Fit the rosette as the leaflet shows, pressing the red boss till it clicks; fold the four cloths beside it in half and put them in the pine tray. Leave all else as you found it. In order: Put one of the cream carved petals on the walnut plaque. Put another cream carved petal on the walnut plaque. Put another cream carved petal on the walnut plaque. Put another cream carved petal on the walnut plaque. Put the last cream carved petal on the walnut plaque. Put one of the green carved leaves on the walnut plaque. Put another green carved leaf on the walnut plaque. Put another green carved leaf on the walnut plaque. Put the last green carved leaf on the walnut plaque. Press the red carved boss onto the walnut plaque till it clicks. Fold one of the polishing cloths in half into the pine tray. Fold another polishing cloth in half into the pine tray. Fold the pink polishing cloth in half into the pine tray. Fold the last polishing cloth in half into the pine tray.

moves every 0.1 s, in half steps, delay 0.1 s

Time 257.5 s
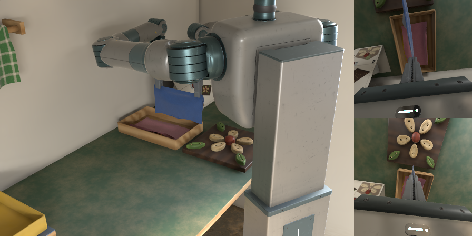C526 R521674662500600500444500417003e600604690 L479674690500600500444500417002e439609614

hold
hold
hold
hold
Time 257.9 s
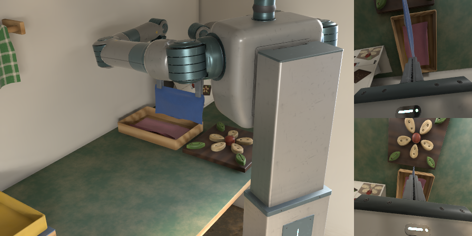C526 R521674662500600500444500417003e602604689 L480674690500600500443500418002e440609615

hold
hold
hold
hold
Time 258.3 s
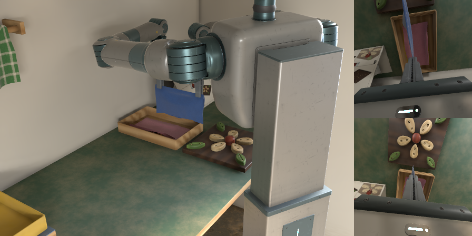C526 R521673662500600500444500417003e601604689 L480674690500600500443500418002e439609615

hold
hold
hold
R494500508 L494498508
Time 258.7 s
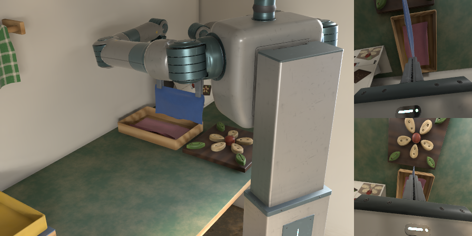C526 R521673662500600500444500417003e601604689 L480674690500600500443500418002e439609615

R484500521 L486498522
R473502537498502499500 L474500540
R464502551 L466502552502502501500
R460502557500502500500 L459504559
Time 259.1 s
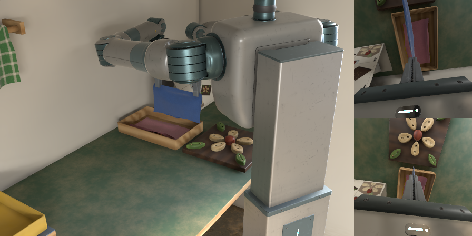C526 R518674666500600500443500418003e600604689 L477674695500600500443500418002e441609616

R458504561502502501500 L459504562
R460510557 L461510563502502501500
R464518555502502501500 L467518557
R475534548 L477534549
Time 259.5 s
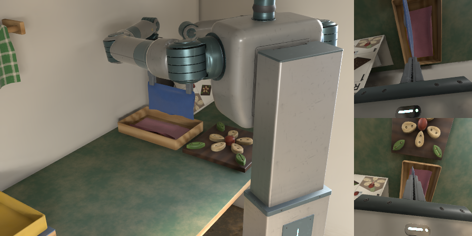C526 R511675676500600499442500418003e596605688 L470675705500600500442500418002e448607621

R488548540 L486546539
R500552529 L498550528
R505544518 L503542517
R503532502503500499500e495514497 L502532501
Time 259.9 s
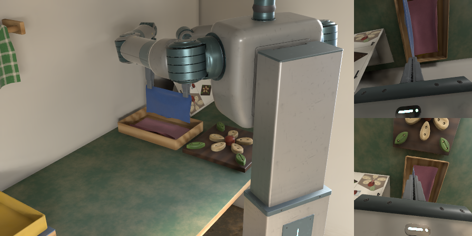C526 R509683683500600500442500419003e593609687 L468683712500600500442500418002e458609627

R494524487504500498500 L493522486506500499500
R483524472505500496500 L483522472507500497500
R475526462506500494500 L473526461509500494500
R471530457510500492500 L471530457510500492500
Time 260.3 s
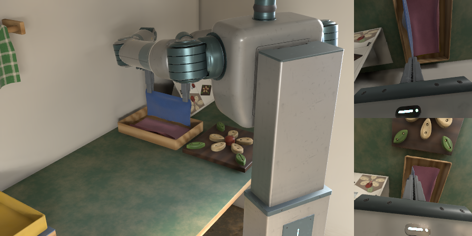C526 R508687682501600501442502419003e592611687 L467687711500600502442501419002e455612625

R471532457512500493500 L469532456511500491500
R472534460513500492500 L473532458511500491500
R476536460514500490500 L474536459512500489500
R477538463514500490500 L477536463514500490500
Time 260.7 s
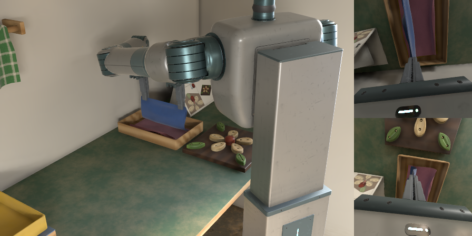C526 R502694675506599508442510419003e583614684 L461694704505599509442510419002e443618615

R477538463514500490500 L477540463515500488500
R477538463514500490500 L477538463515502488500
R477538463517500489500 L477538463515502488500
R478538464517500489500 L477538463517500489500
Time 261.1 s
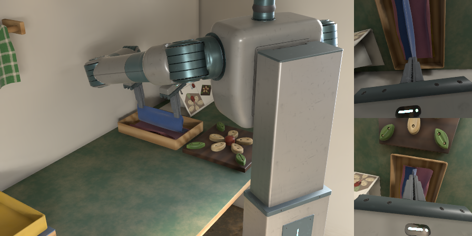C526 R498701668512598516443520420003e572617679 L457701698512598517443521420002e433624604

R478540464517500489500e434520459 L478538464517500489500
R478538464514500490500e433520456 L478538464515500491500
R478538464514500490500 L478538464514500490500
R478538464514500490500 L477538466514500490500
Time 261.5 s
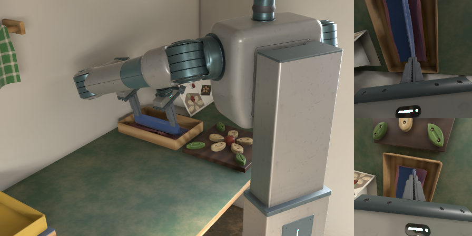C526 R494708662518595525445531422003e561620672 L453708692518595526445531423002e425630593

R478538464515500491500 L477538466515500488500
R482532469513500492500 L481532471513500492500
R487524477511500495500 L485524476512500493500
R494514487507500497500
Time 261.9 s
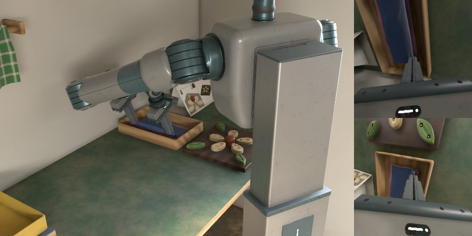C526 R490714657523592532447539425003e551625663 L449714687523592532446539425002e421635582

L499506494
hold
L503498499
hold
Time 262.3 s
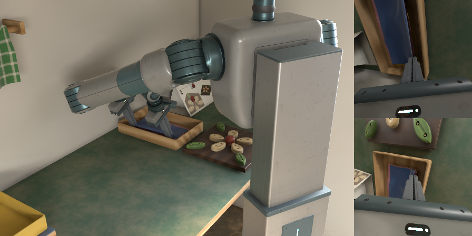C526 R489716656524591535447542426003e548626661 L448716685524591535447542427002e420636579

hold
hold
hold
L504496501500500500500
hold
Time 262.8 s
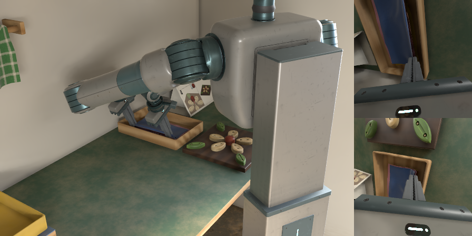C526 R489716656524591535447542426003e548626661 L448715685524591535447542426002e420636579

hold
hold
hold
R503498499500500500512 L503498499500500500512
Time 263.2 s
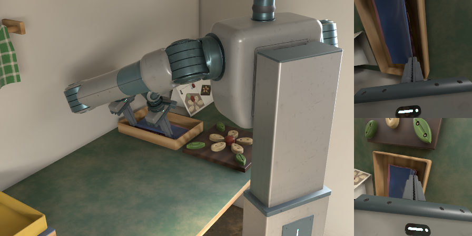C526 R489716656524591535447542426003e548626661 L448715685524591535447542426002e420636579

hold
R503496499
hold
L501496498
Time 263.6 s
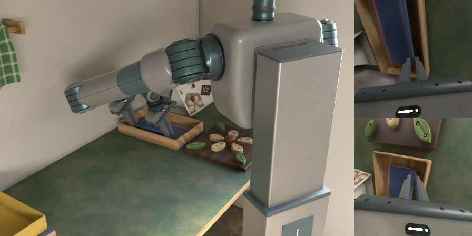C526 R489715656524591534447542426015e548626661 L448715685525591535447542426014e420636579

hold
R501494496 L499492494
R498492492 L498490492
R496486488 L496484488
R494480484 L494480484
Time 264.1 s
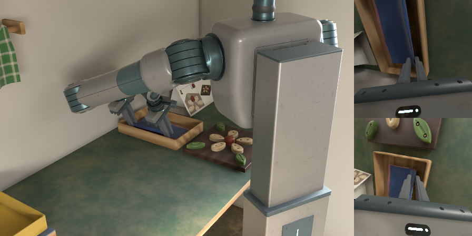C526 R489715655524591534447542426015e548626661 L448715685524591535447542426014e419636579

R489468481499500502500 L489468481499500502500
R483456475495500504500 L483456475495500504500
R484442473487498508510 L482440469487498508510
R492430473478494515500e526460536 L485430464478494515500
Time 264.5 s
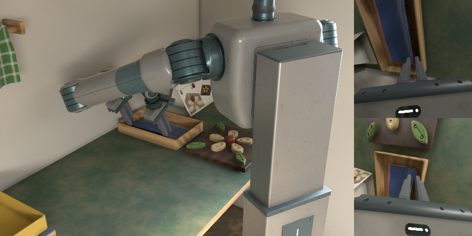C526 R487711652524591534447541426015e546624660 L446710682524591534447542426014e417633576

R503422481471490519514e552458556 L493422464471490519511
R517420489467486521500e576464567 L502420468467486521500
R525428495467484521508 L512428472464484522508
R526442498467486521500 L512442474465486520500
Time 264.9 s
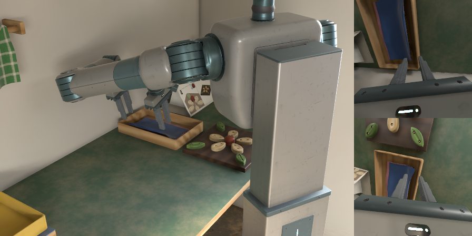C526 R485700649515596523447528420036e554617668 L443700677515596524447528420036e415624579

R518460498473490516500 L512458482472490517500
R511478498 L506476487
hold
L501498496497498501500
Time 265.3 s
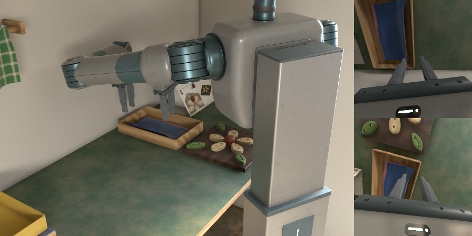C526 R489691649502600506452506412044e566616676 L445690673503600506452506413044e418618588

hold
hold
R504498501
hold
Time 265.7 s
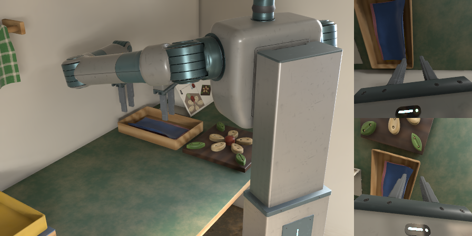C526 R489690648503600505452506412044e566616676 L445691673502600505453505412044e418617588

R504498501
L504498498
hold
hold
R520494494499498502505 L514506504499502502493
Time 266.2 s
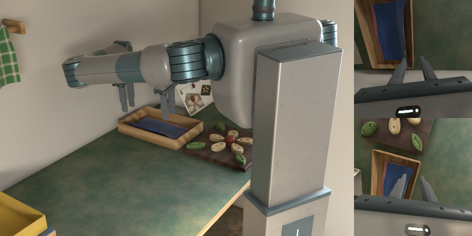C526 R489691649503600505452506412044e567616676 L445691673503600505453505412044e418618588

R540486490497496501514 L524514511499506502477
R568478485497494501500 L540528519495510504500
R587470481496492502509 L551538524495512504490
R599466477496490502500 L556548527495512504500
